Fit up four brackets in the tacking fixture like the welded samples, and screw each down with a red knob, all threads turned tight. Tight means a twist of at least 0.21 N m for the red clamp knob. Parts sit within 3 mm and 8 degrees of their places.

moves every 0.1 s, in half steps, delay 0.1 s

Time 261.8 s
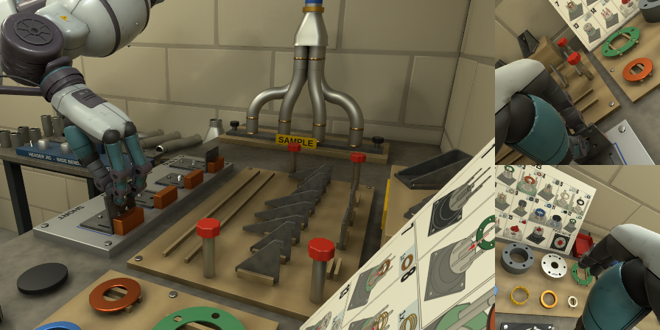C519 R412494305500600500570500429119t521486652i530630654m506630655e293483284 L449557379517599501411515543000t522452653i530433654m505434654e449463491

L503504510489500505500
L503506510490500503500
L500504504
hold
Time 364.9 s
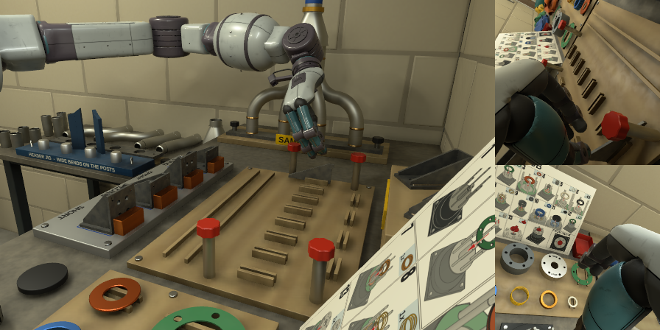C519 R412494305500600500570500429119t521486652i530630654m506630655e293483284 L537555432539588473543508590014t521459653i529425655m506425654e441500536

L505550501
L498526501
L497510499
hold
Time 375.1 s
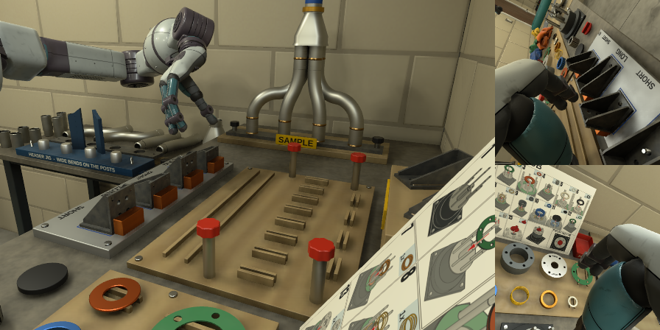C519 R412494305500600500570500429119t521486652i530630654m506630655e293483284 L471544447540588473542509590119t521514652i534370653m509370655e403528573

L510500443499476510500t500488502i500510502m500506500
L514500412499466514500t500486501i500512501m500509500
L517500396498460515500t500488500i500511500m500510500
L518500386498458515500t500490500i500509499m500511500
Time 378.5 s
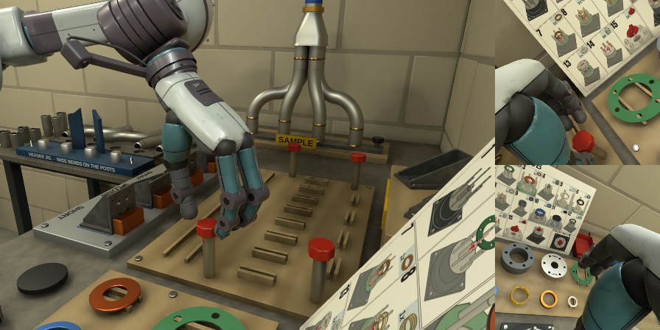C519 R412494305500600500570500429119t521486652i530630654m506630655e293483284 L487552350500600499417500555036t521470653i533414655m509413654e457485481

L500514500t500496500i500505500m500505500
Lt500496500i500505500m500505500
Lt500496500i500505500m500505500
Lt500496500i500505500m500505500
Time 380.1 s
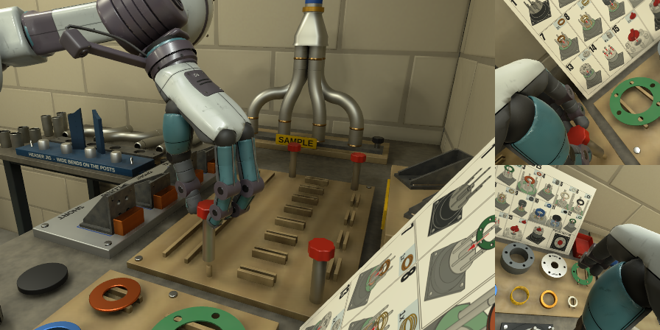C519 R412494305500600500570500429119t521486652i530630654m506630655e293483284 L487546350500600499417500555020t522463653i534423655m509423654e456483481

L500500500
hold
hold
hold
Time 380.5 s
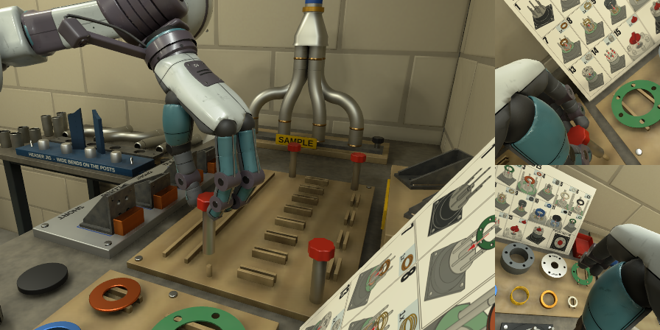C519 R412494305500600500570500429119t521486652i530630654m506630655e293483284 L487546350500600499417500555020t522463653i534423655m509423654e456483481

hold
L500498500
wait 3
L478488518500486500500
L455476534500470500500
L431462552500456500500e493474519
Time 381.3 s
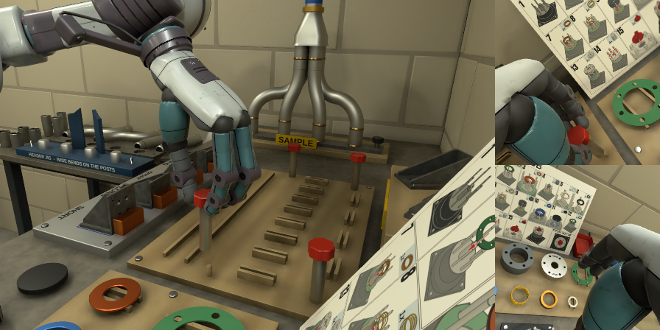C519 R413494305500600500570500429119t521486652i530630654m506630655e293483284 L483544353500600499412500547020t522463653i534423655m509423654e456481483

L418458562500446500500e492472514
L411456566500440500500e491468505
L409458567503440501500e491466494
L409458567504440502500
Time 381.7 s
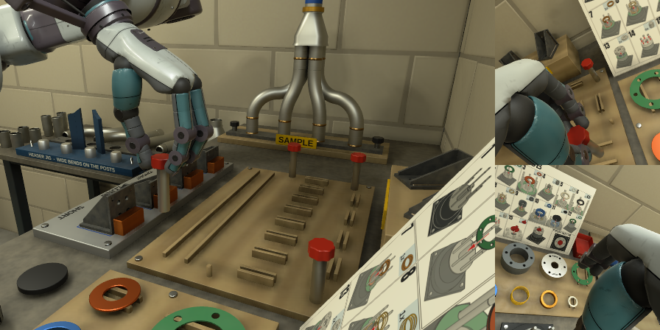C519 R412494305500600500570500429119t521486652i530630654m506630655e293483284 L468536365500600497401501515020t522463653i534423655m509423654e454477485

L411464566504442502500e484446482
L414486562504444502500e477428477
L420516558504448500500e469414472
L443552541504462500500e477438470
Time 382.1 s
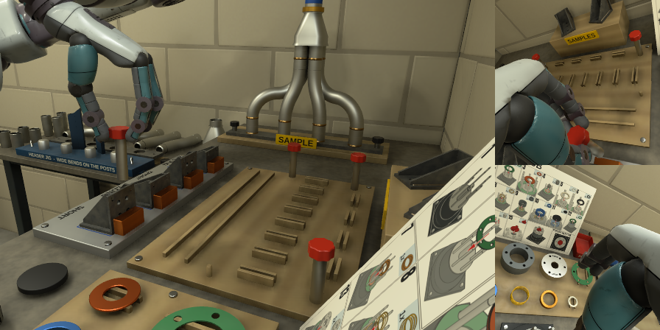C519 R412494305500600500570500429119t521486652i530630654m506630655e293483284 L450532377500600497403499475020t522463653i534423655m509423654e451467484

L470576523504478502500
L489576509504490502500
L498558504
L500528500
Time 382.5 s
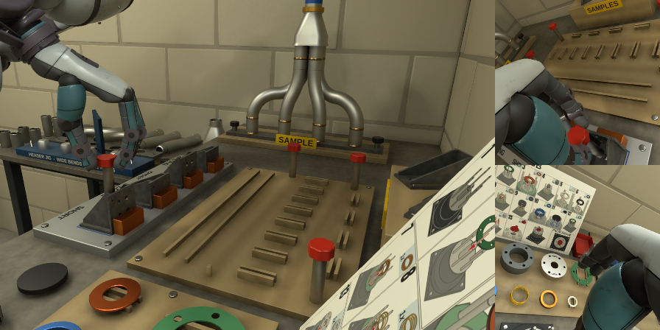C519 R412494305500600500570500429119t521486652i530630654m506630655e293483284 L444546382500600499408500461020t522463653i534423655m509423654e449461478

L498510501
hold
hold
L500502500
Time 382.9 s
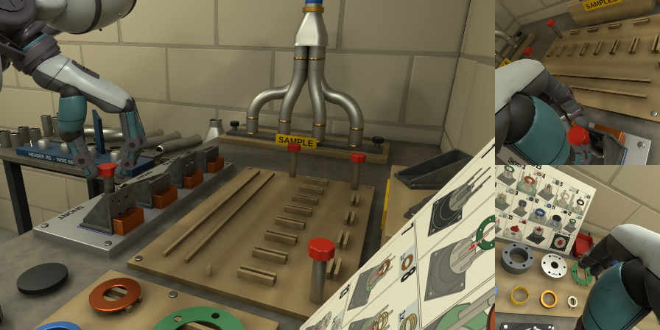C519 R412494305500600500570500429119t521486652i530630654m506630655e293483284 L444548382500600499408500461020t522463653i534423655m509423654e450462477

L500506500
L500510500
L500512500
L500512500
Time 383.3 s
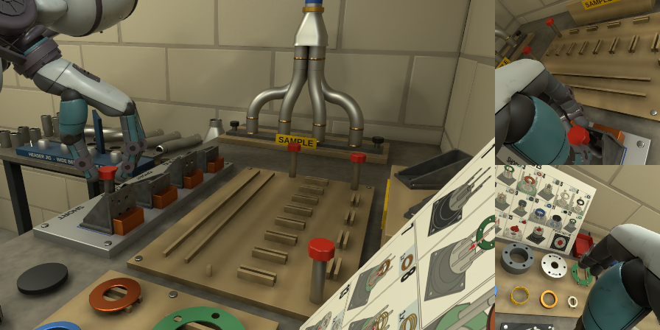C519 R412494305500600500570500429119t521486652i530630654m506630655e293483284 L444550382500600499408500461020t522463653i534423655m509423654e450463477

L499510498500508500500
L499506498500544500500
L500502500498582501500e503528590
L501502502498604501500
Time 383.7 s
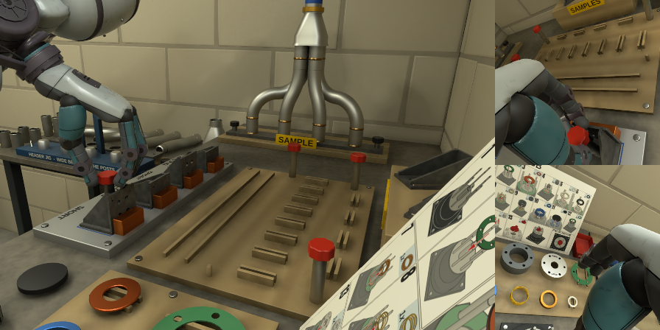C519 R412494304500600500570500429119t521486652i530630654m506630655e293483284 L444551382500600500402500480019t521463653i534423654m509423654e450464479

L502502503498608501500
L501502502497606499500
L501502502498600501500e486562623
L501502502498594501500
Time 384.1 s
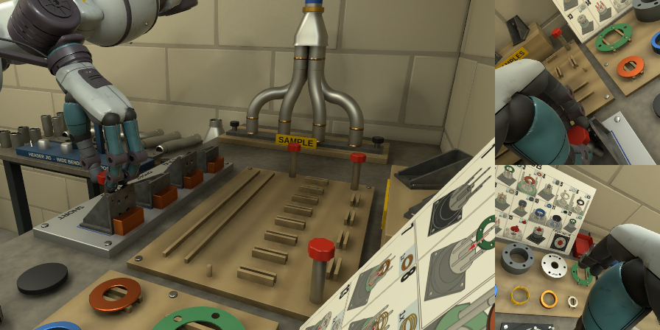C519 R412494305500600500570500429119t521486652i530630654m506630655e293483284 L444551382501600500414500551019t522463653i534423654m509423654e449472503

L501502502497586502500e476518573
L500502500497582502500e473478552
L500502500497574502500e478472532
L503502501498568501500
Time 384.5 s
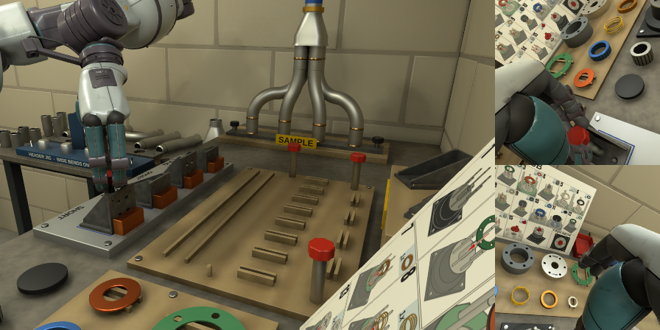C519 R412494305500600500570500429119t521486652i530630654m506630655e293483284 L444551382501600500458501591019t522463653i534423654m509423654e445475518

L503502501499562503500
L502502499499562503500
L500502500499564503500
L500502500500564500500
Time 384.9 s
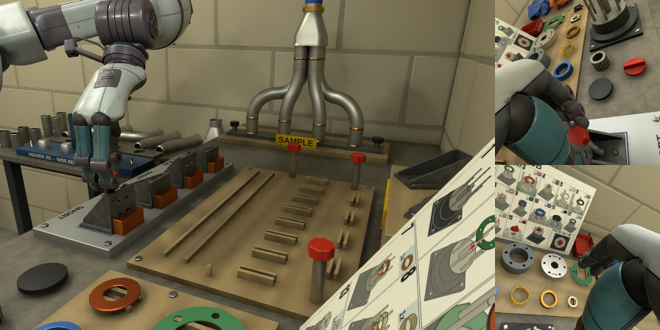C519 R412494305500600500570500429119t521486652i530630654m506630655e293483284 L444551382501600499502501600019t522463653i534423654m509423654e444475520

L500502500500566500500
L500502500501572502500
L502502499501578502500
L502502499502586499500e528518431
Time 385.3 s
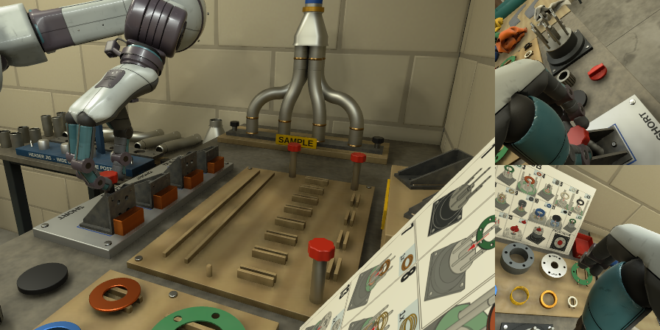C519 R412494305500600500570500429119t521486652i530630654m506630655e293483284 L445551382501600499548501588019t522463653i534423655m509423654e448479516

L500502500502598499500
L500502500503606501500
L502502499503610501500
L499502498502610499500
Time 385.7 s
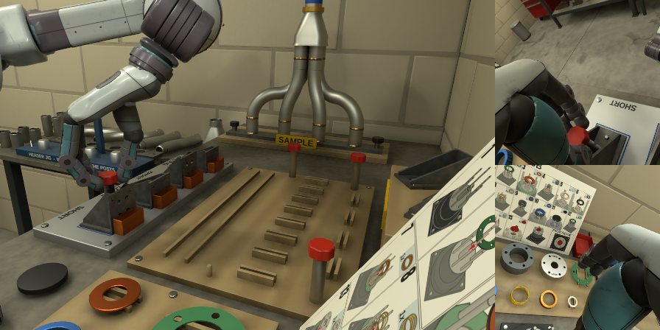C519 R412494305500600500570500429119t521486652i530630654m506630655e293483284 L445551382500600498593500537019t522463653i534423655m509423654e453482500

L499502498502610499500
L500502500503610498500
L500502500502612496500
L499502498502612496500
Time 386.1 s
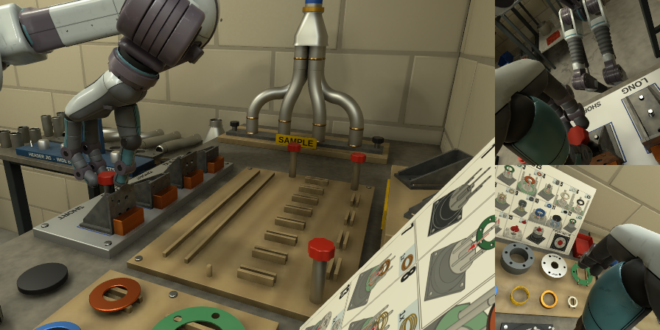C519 R412494305500600500570500429119t521486652i530630654m506630655e293483284 L444551382499600497592500462019t522463653i534423655m509423654e456480478

L500502500502610496500
L500502500502590496500
L500502500502550496500e497496472
Lm499509497
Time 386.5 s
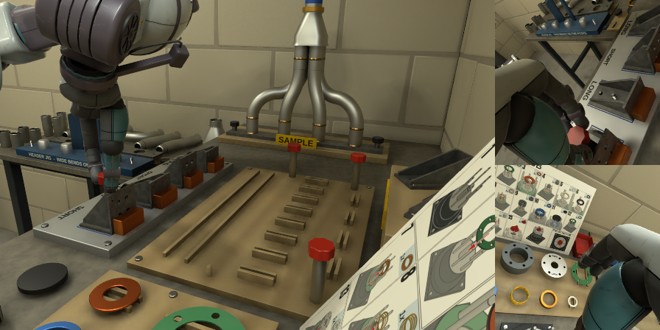C519 R412494305500600500570500429119t521486652i530630654m506630655e293483284 L444552382499600498548499412019t522463653i534423655m509423654e455477465

hold
L500502500501500497500
L500498500t500487496i499507498m500505498
L501490502t500499500i500501500m500501500
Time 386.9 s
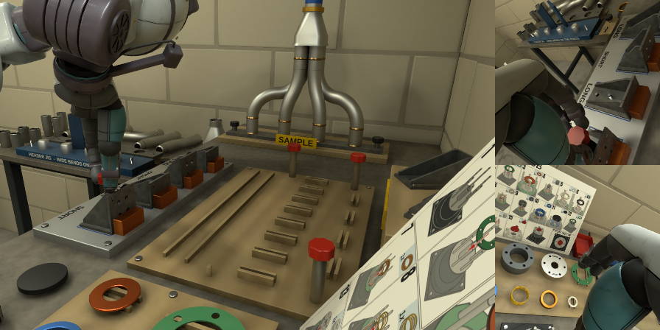C519 R412494305500600500570500429119t521486652i530630654m506630655e293483284 L444552382499600499545499411019t522463653i534423655m509423654e455478463

L501484502501492497500t500501500i500499500m500499500
L500478500499478498500
L500482500499454498500t500500499i500499499m500499499
L501492502500424500500i500499500
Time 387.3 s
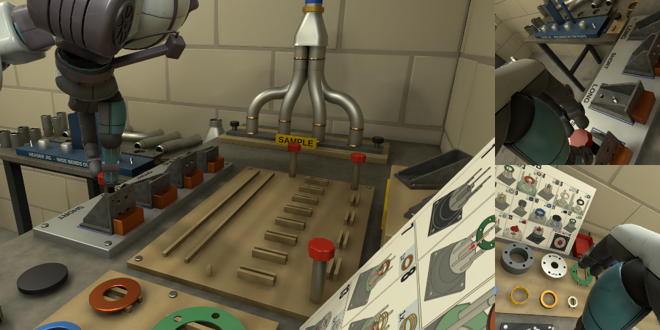C519 R412494305500600500570500429119t521486652i530630654m506630655e293483284 L444549382500600498554499416024t522465653i534421655m509422654e455476464

L503500501500402500500t500504500i500496500m500496500e506514560
L503502501499392503500t500507500i500492500m500493500
L501500502499390503500t500505501m500493501
L501498502498390501500
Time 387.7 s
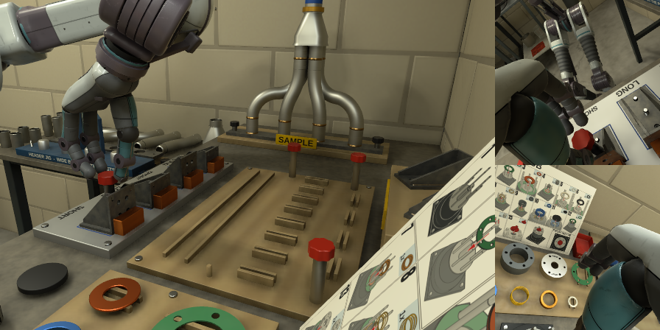C519 R412494305500600500570500429119t521486652i530630654m506630655e293483284 L444548381501600499595499468033t522470653i534415654m509416654e455478475

L499498503498392501500t499500500
L499500503498392501500
L501500502498392501500
L501500502498392501500
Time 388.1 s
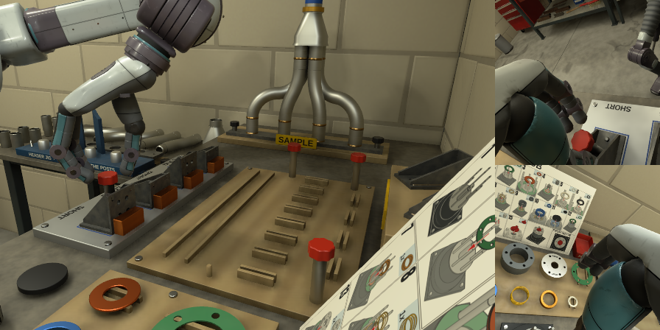C519 R412494305500600500570500429119t521486652i530630654m506630655e293483284 L444548382501600500590499543037t521470653i534413654m509414655e453479495

L498500501496398500500
L498500501496410500500e473500582
L498500501497418499500
L500500500497424499500
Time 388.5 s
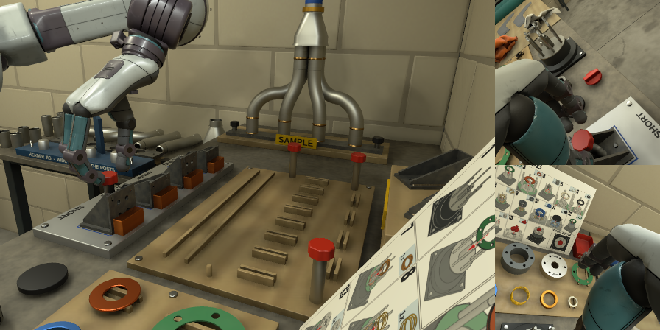C519 R412494305500600500570500429119t521486652i530630654m506630655e293483284 L445548382500600500544500590037t521470653i534413654m509414655e448478513

L499500498497432499500e480480536
L500500500497436499500
L498500501499436498500
L498498501499436498500e488468503
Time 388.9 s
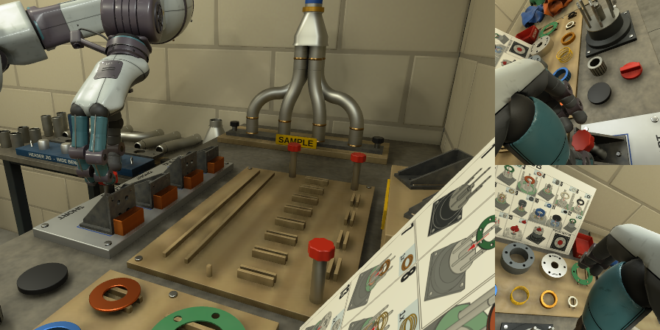C519 R412494305500600500570500429119t521486652i530630654m506630655e293483284 L445548382500600499496501600037t521470653i534413654m509414655e444474520

L497500499499436498500e497484495
L500502500501436497500e509510488
L500502500502430499500e519524477
L502500499502422499500e521506457
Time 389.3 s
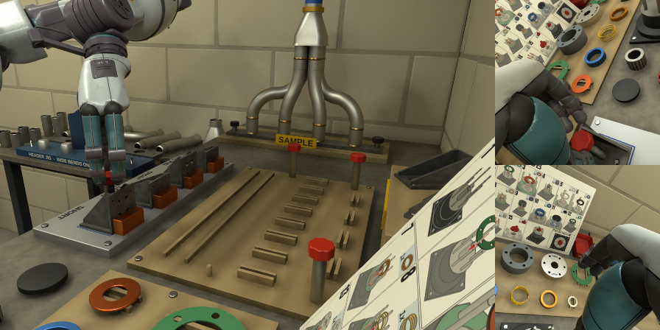C519 R412494305500600500570500429119t521486652i530630654m506630655e293483284 L444548382500600499453500588037t521470653i534413654m509414655e443471519

L501500497501414497500
L498500497501406497500
L499500498502398499500e509436384
L499500498502394499500
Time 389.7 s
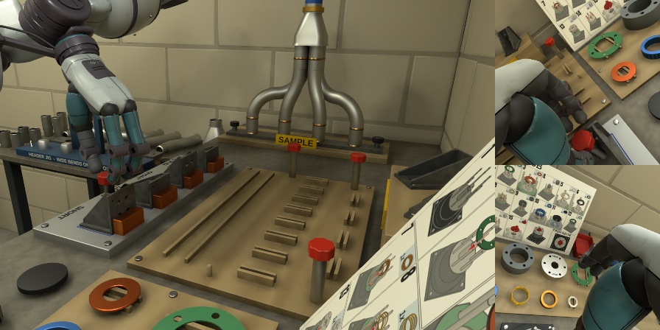C519 R412494305500600500570500429119t521486652i530630654m506630655e293483284 L444548382499600498410500544037t521470653i534413654m509414655e447467508

L500500500503392498500
L500500500503392498500
L499500498504402500500e494470382
L499500498504438500500
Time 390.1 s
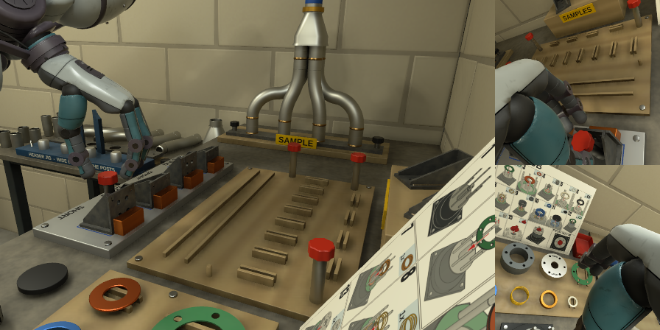C519 R412494305500600500570500429119t521486652i530630654m506630655e293483284 L444548382499600497404498471037t521470653i534413654m509414655e447456483

hold
L499500503503496498500
L499500503
hold
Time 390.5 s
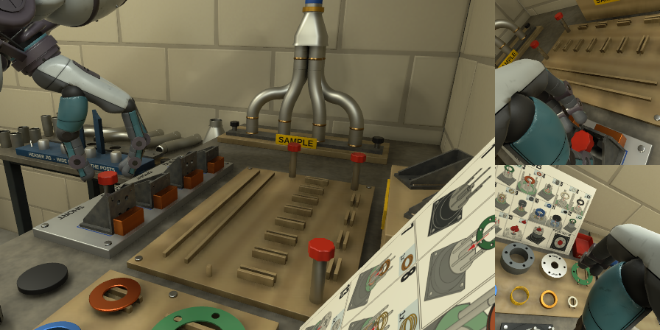C519 R412494305500600500570500429119t521486652i530630654m506630655e293483284 L444548382500600499411499454037t521470653i534413654m509414655e446454474

Lt500498500i500501500m500502500
L499510498t500495500i500504500m500505500
L500516500
L500512500t500496500i500504500m500505500
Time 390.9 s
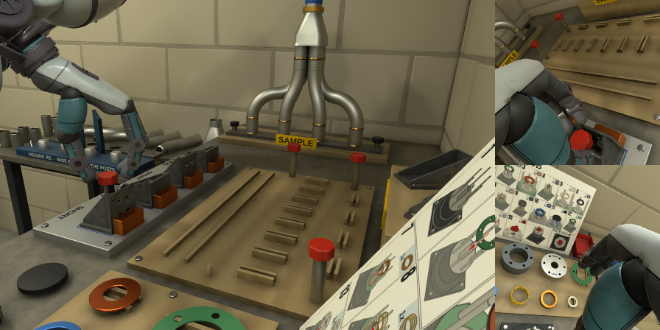C519 R412494305500600500570500429119t521486652i530630654m506630655e293483284 L444549382500600499411500454031t521467653i534415654m509417655e446454473

Lt500497500i500504500m500505500
Lt500501500i500504500m500505500
Lt500502500i500504500m500505500
Li500504500m500500499
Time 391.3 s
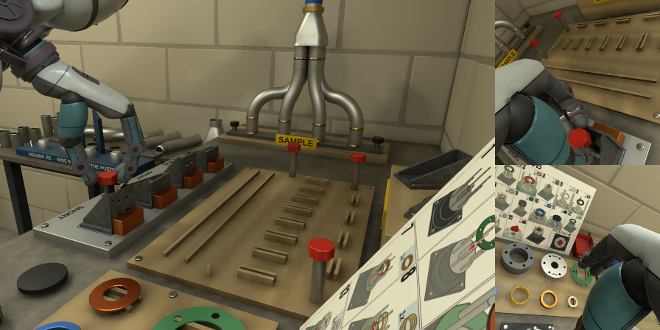C519 R412494305500600500570500429119t521486652i530630654m506630655e293483284 L444550382500600499411500454025t521467653i534421654m509422655e447455472

Li500504500
Li500505500
L499500498500510500500t501495499i499502499m500503499
L500500500501548502500t501486497i499505498m500506498
L498502501501588502500t502479494i498509496m500510496e507524592
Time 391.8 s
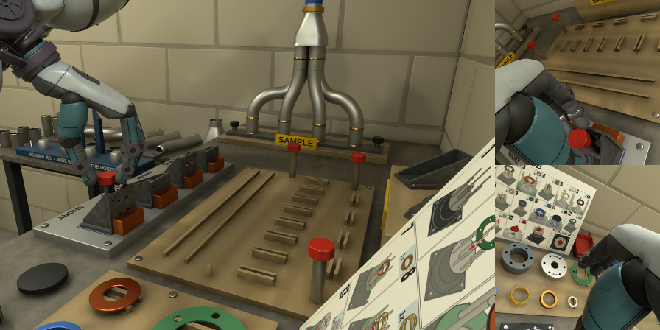C519 R412494305500600500570500429119t521486652i530630654m506630655e293483284 L444550381500600499409500459022t521466653i534423655m509422654e447455473

L499500503500608500500t502477493i498511496m500512496
L499500503497610499500
L501500502498608501500i498511497e500564638
L500500500498604501500
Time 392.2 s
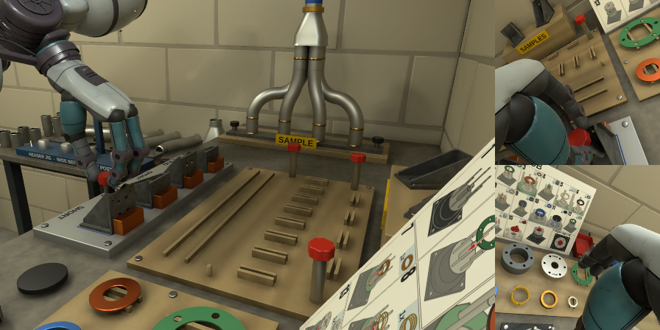C519 R412494305500600500570500429119t521486652i530630654m506630655e293483284 L444550382500600501405500531020t522463653i534424654m509423654e447461493

L501500502497594502500
L501500502497586502500e485544587
L501500502497580502500
L500500500498574501500
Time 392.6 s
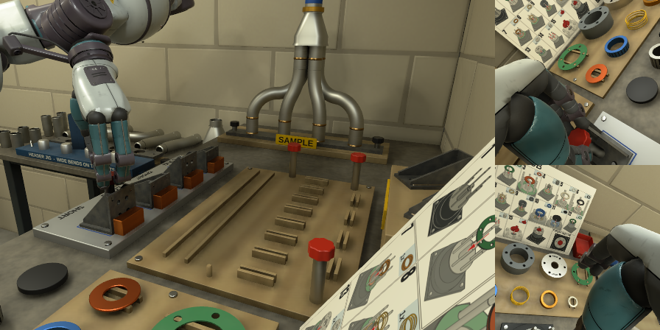C519 R412494305500600500570500429119t521486652i530630654m506630655e293483284 L444550382501600501443500582019t522464653i534424654m509424654e446472514

L503500501499568503500
L503500501499566503500
L502500499499566503500
L502500499499566503500e510524494
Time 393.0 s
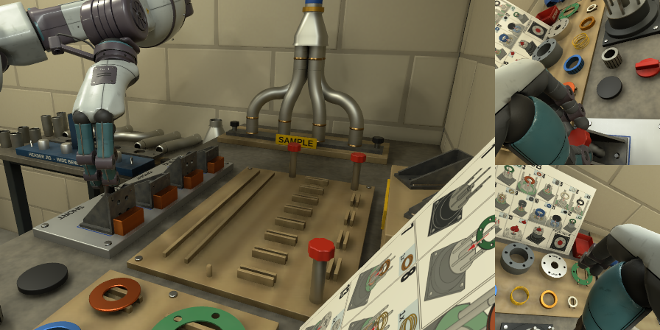C519 R412494305500600500570500429119t521486652i530630654m506630655e293483284 L444550382502600500488500599020t522464653i534424654m509424654e444476520

L502500499499566503500
L502500499499566503500
L502500499501572502500
L502500499501578502500
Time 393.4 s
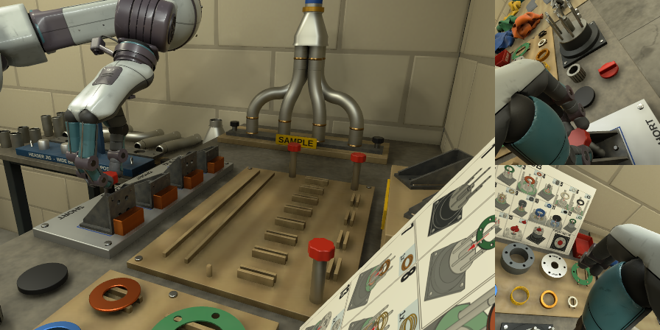C519 R412494305500600500570500429119t521486652i530630654m506630655e293483284 L444550382502600499534500594019t523464653i534424654m509424654e447480518

L502500499501586502500t500478493m499511495
L502500499504596502500e529506412
L502500499503604501500
L501500497503610501500
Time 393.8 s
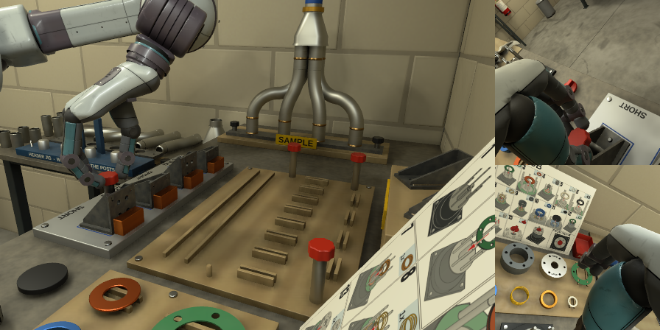C519 R412494305500600500570500429119t521486652i530630654m506630655e293483284 L444550382502600499583499556019t522463653i534424654m509424654e452482506

L501500497503612501500
L501500497504612500500
L501500497504612500500
L501500497504612500500
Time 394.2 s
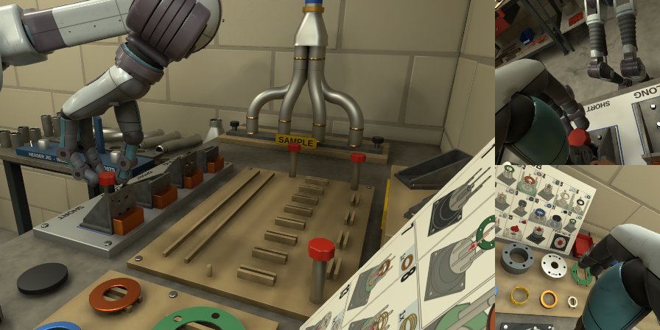C519 R412494305500600500570500429119t521486652i530630654m506630655e293483284 L444550382501600498598499482019t522463653i534424654m509424654e455481484

L501500497503612498500t499478493
L499500498503612498500
L498500497503592498500
L498500497502552499500
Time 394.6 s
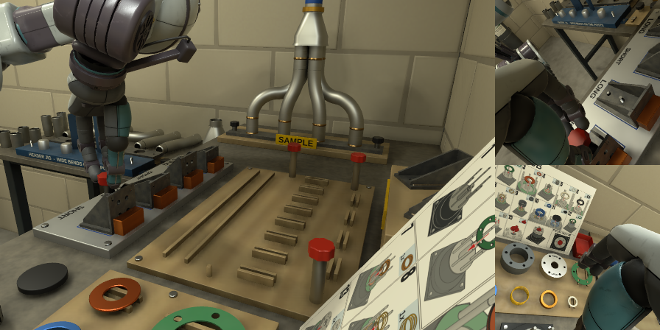C519 R412494305500600500570500429119t521486652i530630654m506630655e293483284 L444551382500600498557499418019t522464653i534424654m509424654e455478467

L499500498502518499500
hold
hold
L499496498t499488497i499506498m500506498
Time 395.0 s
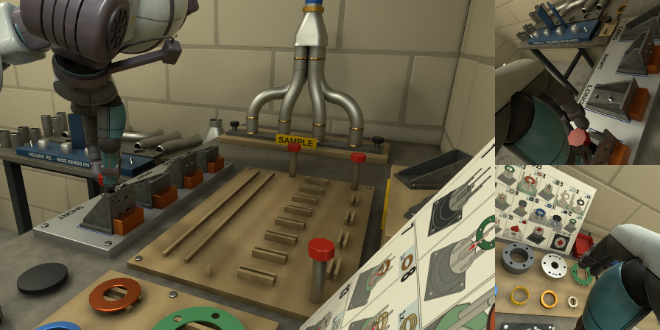C519 R412494305500600500570500429119t521486652i530630654m506630655e293483284 L444551382500600499545499411019t522463653i534424654m509423654e455477463

L499494498500496500500t500499500i500501500m500501500
L499488498500484500500t500501500i500499500m500499500
L499484498499466498500
L499488498499436498500t500501499i500500499m500500499
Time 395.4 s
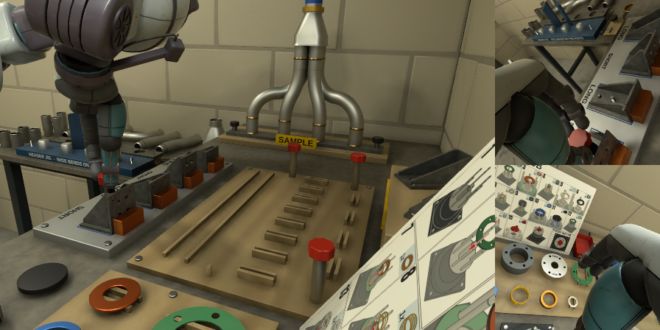C519 R412494305500600500570500429119t521486652i530630654m506630655e293483284 L444549382500600499551499414023t522465653i534422655m509421655e455477464

L500496500500408500500t500501500i500500499m500500499
L501500502501394502500t500505500i499496500m500496500
L501500502498390501500t500506500i499490500m500492500
L501500502498390501500t500504500i500492500
